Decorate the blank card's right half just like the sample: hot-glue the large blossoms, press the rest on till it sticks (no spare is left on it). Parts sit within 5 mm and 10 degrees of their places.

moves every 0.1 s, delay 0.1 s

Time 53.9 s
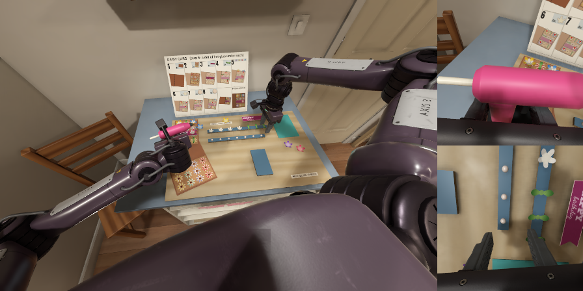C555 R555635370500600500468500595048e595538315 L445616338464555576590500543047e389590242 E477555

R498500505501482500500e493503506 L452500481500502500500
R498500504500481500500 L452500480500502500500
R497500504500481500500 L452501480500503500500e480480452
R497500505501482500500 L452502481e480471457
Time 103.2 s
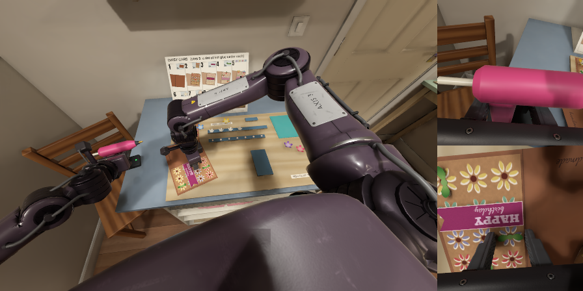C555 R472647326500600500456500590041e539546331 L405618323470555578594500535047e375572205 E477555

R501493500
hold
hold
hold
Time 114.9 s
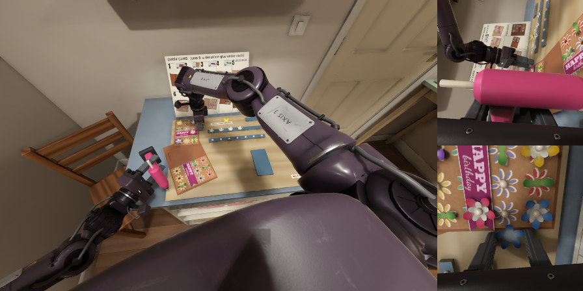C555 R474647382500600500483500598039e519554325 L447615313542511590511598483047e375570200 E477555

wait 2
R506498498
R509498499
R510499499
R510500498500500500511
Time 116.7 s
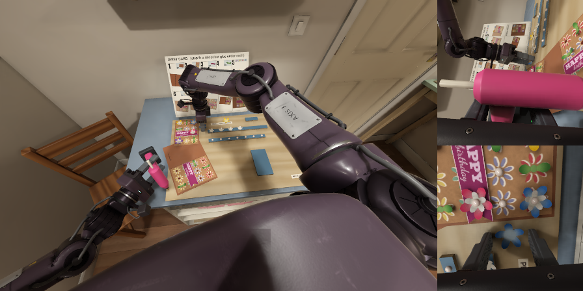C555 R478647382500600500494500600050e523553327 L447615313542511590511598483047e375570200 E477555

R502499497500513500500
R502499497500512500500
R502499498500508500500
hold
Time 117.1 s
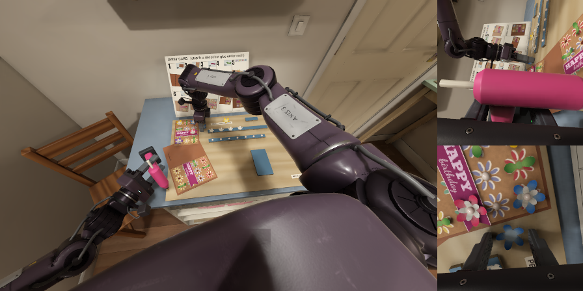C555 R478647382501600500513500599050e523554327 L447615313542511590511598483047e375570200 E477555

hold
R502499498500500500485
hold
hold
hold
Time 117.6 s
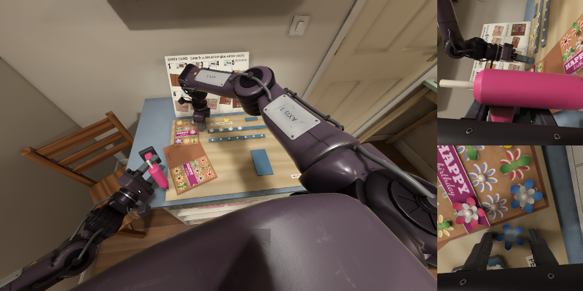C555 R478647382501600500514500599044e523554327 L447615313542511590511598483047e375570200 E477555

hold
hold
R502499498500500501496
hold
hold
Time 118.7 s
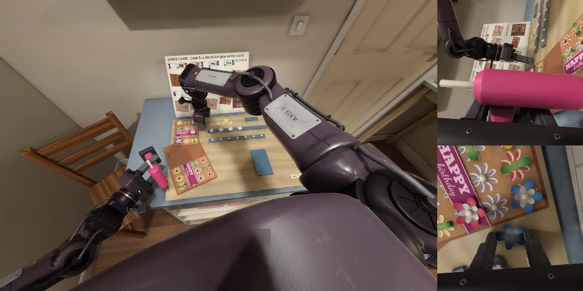C555 R477647382500600500514500599038e523554327 L447615313542511590511598483047e375570200 E477555

hold
R502494499 L515498506501501500500
R502489499 L529497514501503500500
R502491498 L540496520500504500500
R502496498 L546496523500505500500
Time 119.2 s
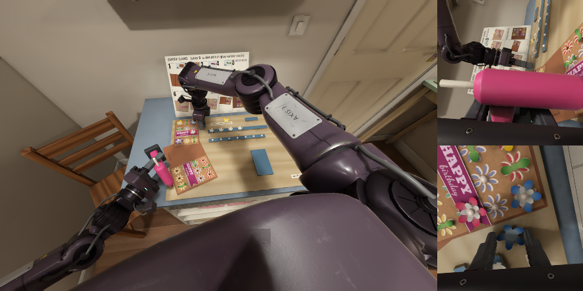C555 R477645382500600500514500599038e524553327 L453614316544510589511598483047e376575204 E477555

L549498524500506500500e512526543
L548500524500505500500
L547502523500505501500
L545504522500505501500
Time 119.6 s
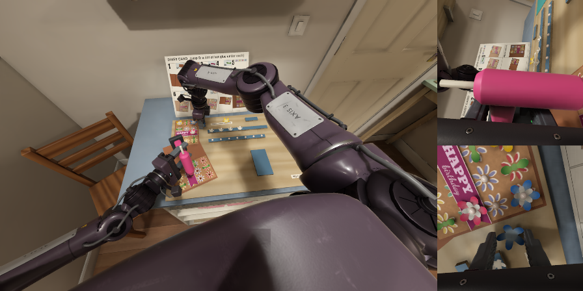C555 R477644382500600500514500599038e524553327 L473614327551510586510598482047e381587221 E477555

R502499498 L532508515500504500500
L518512507
L507509502
hold
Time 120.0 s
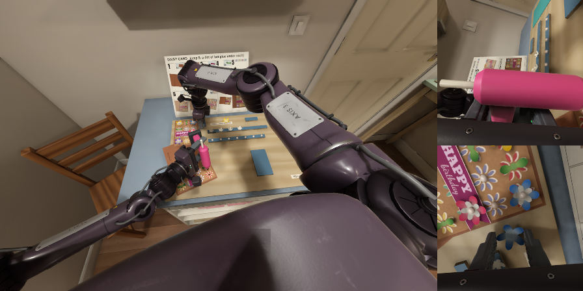C555 R477644382500600500514500599038e524552327 L487618334555511583509598482047e389595232 E477555

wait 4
L500499499
hold
L500499499
hold
hold
L500506497499501500500
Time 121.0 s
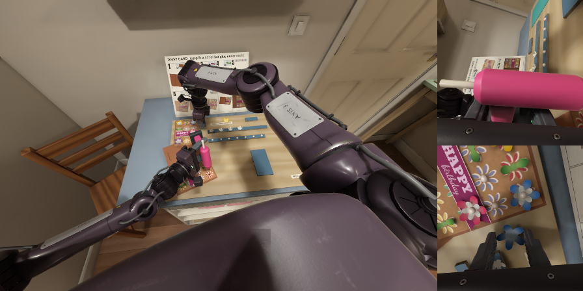C555 R477644382500600500514500599038e524553327 L487619334555511583509598482047e389595233 E477555

L501512494499501501492
L501509495
L501502498500500500492
hold
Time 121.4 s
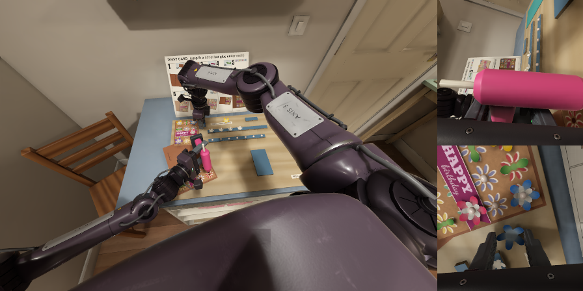C555 R477644382500600500514500599038e524553327 L487622333556512582508598481047e389596232 E477555

hold
L500498499501500500490
L500499499501500500506
hold
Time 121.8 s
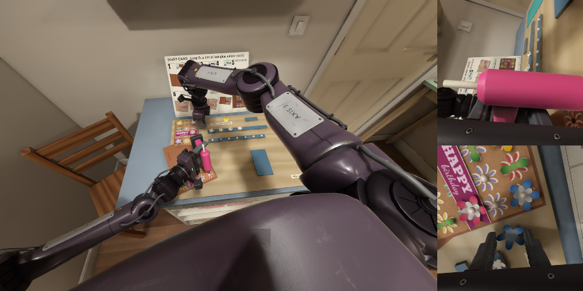C555 R477644382500600500514500599038e524553327 L487622333556512582508598481041e389596232 E477555

hold
hold
hold
hold
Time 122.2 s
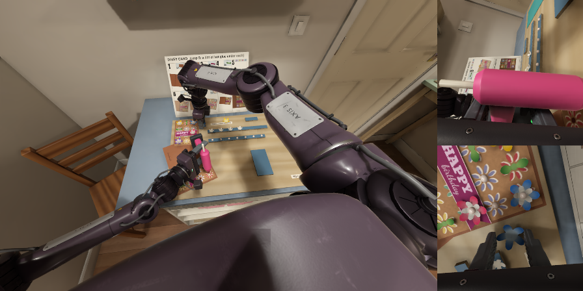C555 R477644382500600500514500599038e524553327 L487623333556511582508598481048e389596232 E477555

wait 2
L501492499
L499484499e495492503
L486481498e487484497
L471482497
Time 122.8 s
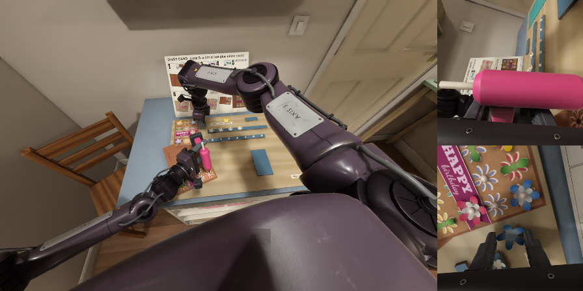C555 R477644382500600500514500599038e524553327 L487619333556511582508598481048e388594232 E477555

L458486496
R501498496 L451492495500501500500
R503493488500504499500 L448496495
R505487477500508500500 L448497496
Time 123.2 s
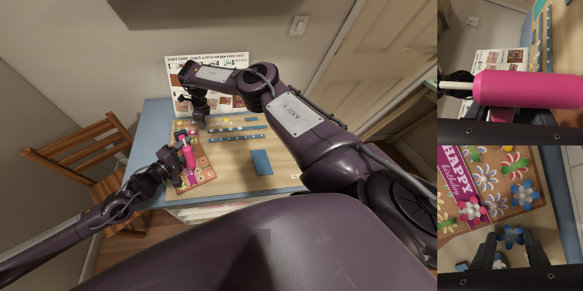C555 R477644382500600500514500599038e524552327 L470614332556512582508598481048e380584223 E477555

R506487464500511500500e535488510 L449499496
R507490454500513500500e536485507 L452501496500501500500
R508494449500514500500e528483503 L461501497
R507497448499514500500e522486501 L473500498
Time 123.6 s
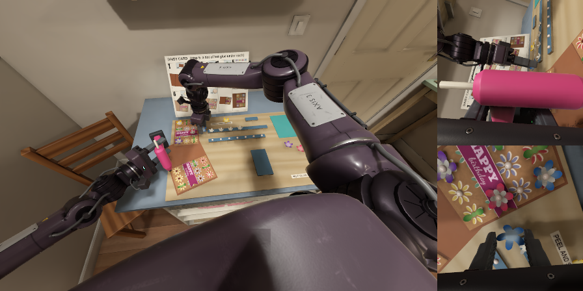C555 R479639368501600501530499595038e540546331 L447614330557512581508598480048e375574212 E477555

R507499448499514500500e518489500 L487500499
R508501448499514500500e514496500 L496500500
R508503448499514500500e514503501
R508505448499515500500e510508501
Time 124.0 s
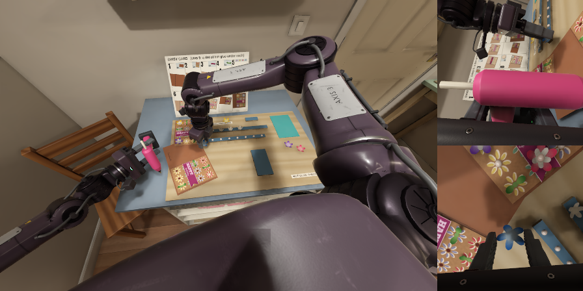C555 R483639342501600501552499585038e551542332 L439614330557512581508598480048e374571209 E477555

R508505450500514500500e504507500
R507506453500513500500
R505504462499511500500
R504503473499508500500
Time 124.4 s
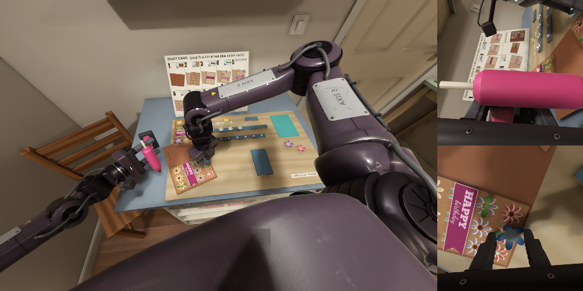C555 R485640321501600501569499573038e552545332 L439614330557512581508598480048e374571209 E477555

R503502487
hold
hold
R501499499
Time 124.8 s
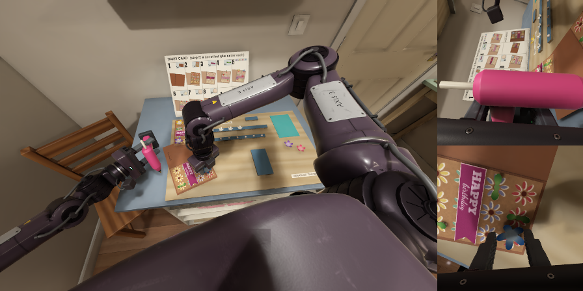C555 R486641317501600500572499569038e552546332 L439614330557512581508598480048e374571209 E477555

hold
L502499499
hold
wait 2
R505503495500500501500
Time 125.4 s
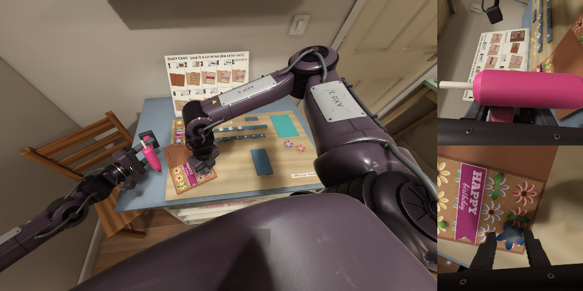C555 R486641317501600500572499569038e552545332 L439614330557512581508598480048e374571209 E477555

R509506491
R509508492 L502498499
R505508496
R502508498
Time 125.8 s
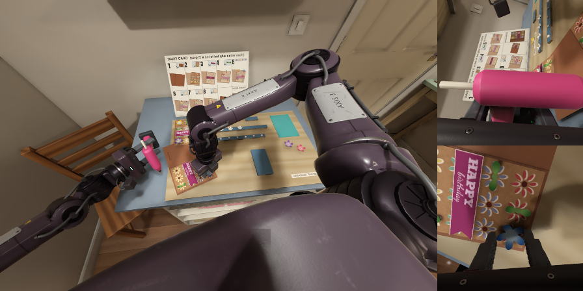C555 R488644314500600500572500569038e554547332 L439614330557512581508598480048e374571209 E477555

R501506499
R501503499
hold
hold
hold
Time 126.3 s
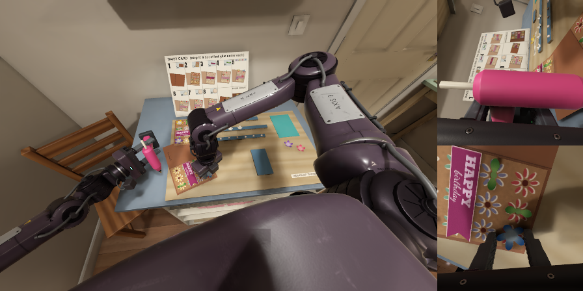C555 R488646314500600500572500569038e554548332 L439614330557512581508598480048e374571209 E477555

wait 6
R501501499
R501500499500500500510
R501500499500500501506
hold
hold
hold
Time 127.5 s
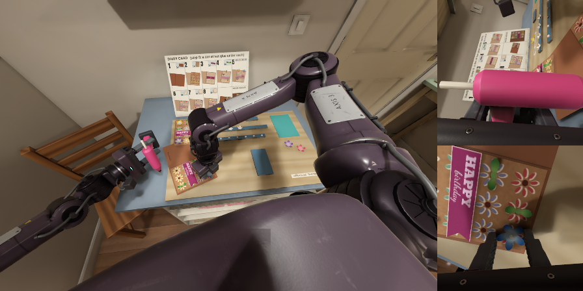C555 R489645314499600500572500569039e554548332 L439614330557512581508598480048e374571209 E477555

hold
hold
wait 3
R501500501
hold
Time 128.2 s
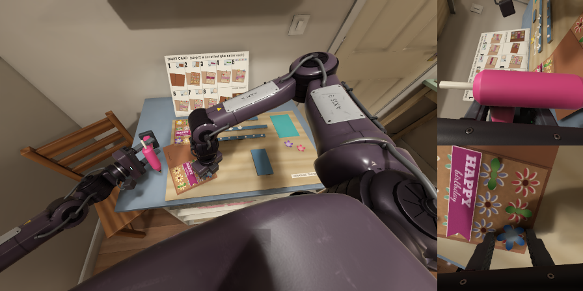C555 R489646314499600500572500569044e555549332 L439614330557512581508598480048e374571209 E477555

hold
hold
R501493498 L511499508500504500500e501503515
R502487500500501500508 L522499518501508500500e503508529
R505485514500503500500 L530498526501511500500
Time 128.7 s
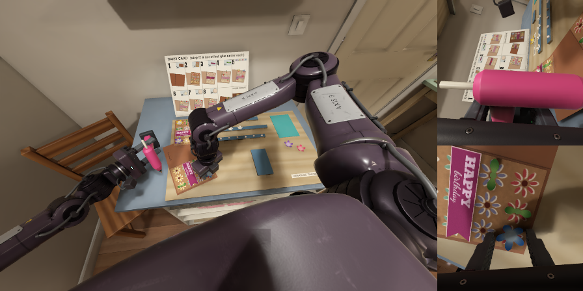C555 R489644314499600500572500569044e555547332 L442614333561511579507598480048e375573216 E477555

R509486529500506500500 L535500530500513501500
R512490541500508500500e515491497 L536498532500514501500
R514494547500508500500 L535499529500513500500
R514495550500508500500 L527499522500510500500
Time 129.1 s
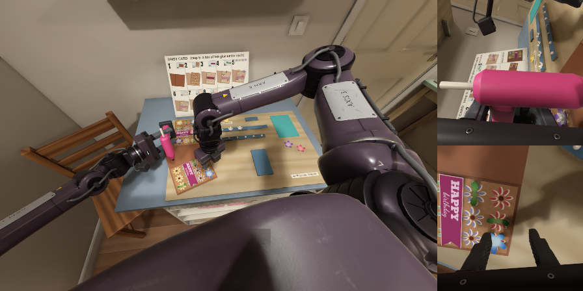C555 R492639328500600500578500562052e562543330 L457613346575511565503598480048e380578235 E477555

R513495550500508500500 L518498515500507501500
R513497549500508500500 L509499506500504501500
R513498549500508499500e497497501
R513500548500508499500e492498502
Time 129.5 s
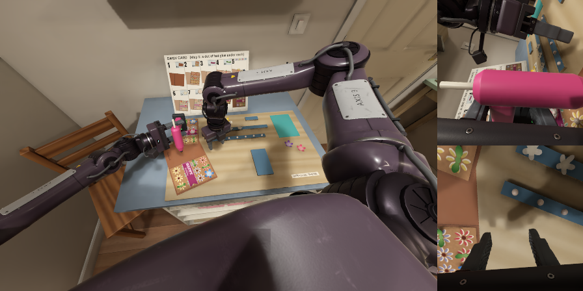C555 R498637350500600499586501552052e564543330 L464614351581512558501598479048e383579241 E477555

R513501549501508500500e486503503
R514504549501508500500e483505503
R513505549501508500500
R513504549501508500500
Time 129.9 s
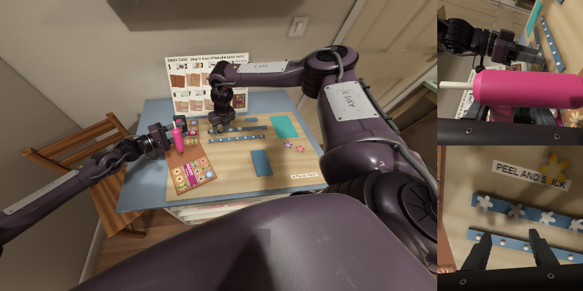C555 R504640373500600499591500541052e558545331 L464615351581512558501598479048e383580241 E477555

R512503546501508500500
R510504536501506500500
R507502525501504500500
R504500511
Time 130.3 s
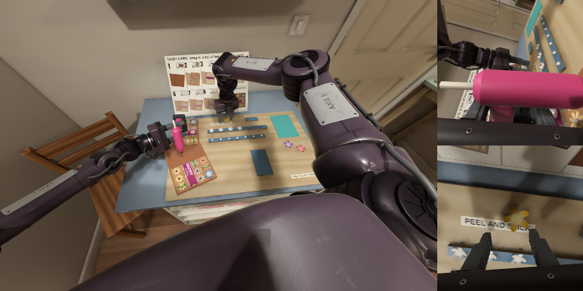C555 R508641390500600499595500532052e549548331 L464614351581512558501598479048e383579241 E477555

R501499502
hold
L500498499
hold
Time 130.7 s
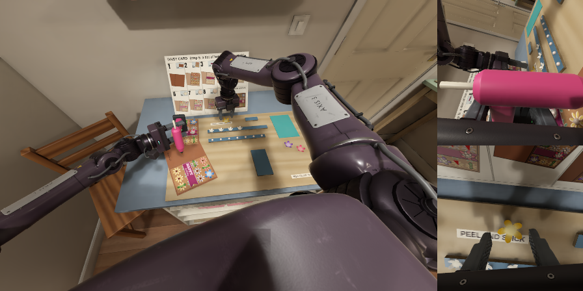C555 R509642394500600500595500531052e545550331 L464614351581512558501598479048e383579241 E477555

hold
R500499496 L500499499
L499499499
hold
hold
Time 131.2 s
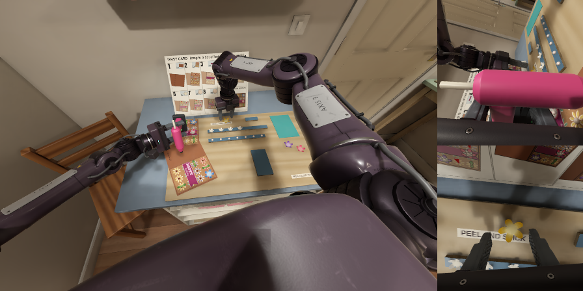C555 R509642393500600500595500530052e545549331 L463614351581512558501598479048e383579241 E477555

hold
R501504498500503500500
R501509499500506500500
R501511499
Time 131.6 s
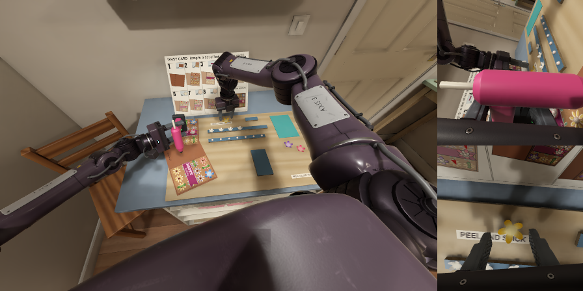C555 R509644393500600500597500526052e544551331 L463614351581512558501598479048e383579241 E477555

R501509498
R501505497
hold
hold
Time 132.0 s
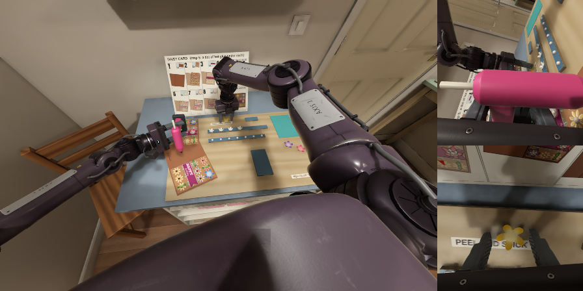C555 R509647393500600500597500525052e544553331 L463614351581512558501598479048e383579241 E477555

R501499498500501500483
hold
hold
hold
hold
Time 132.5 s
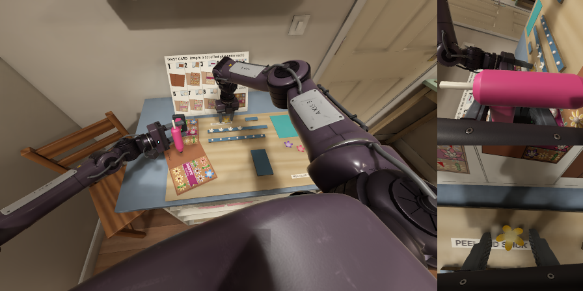C555 R509647394500600500597500524052e543553331 L463614351581512558501598479048e383579241 E477555

hold
hold
hold
R500493498500500500496 L516499497500501500500
R500488498 L533500495500502500500
